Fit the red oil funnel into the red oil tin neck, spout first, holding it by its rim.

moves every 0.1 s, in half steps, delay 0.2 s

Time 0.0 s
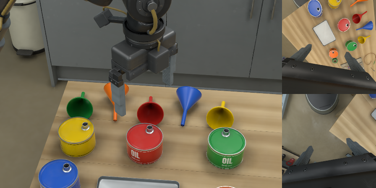C542 R422661332500600500572500569110e352574336 L501646413500600500572500569110e457580460

hold
L499510513500504500500e495500513
L500526532500512500495e494502532
L503544557498520499500e500514558
L504558577498526499495e509530581
L504568588498530499500
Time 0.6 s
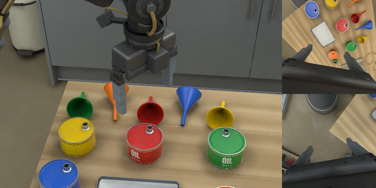C542 R422661332500600500572500569110e353574336 L501650418500600500576500565105e457580463

L502570591500530500494e500536582
L503570589500530500500e491530572
L501568589500530500495e492536570
L501568589500530500500e495546571
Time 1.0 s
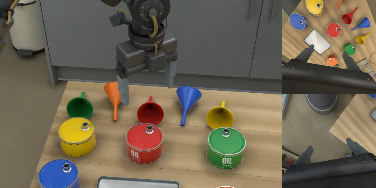C542 R422661332500600500572500569110e353574336 L502664436500600499588501547094e458587481

L503570589500530500500e495546567
L506574588500530500500e492540559
L505576586501530498500e490542556
L502580576499530497500e495548552
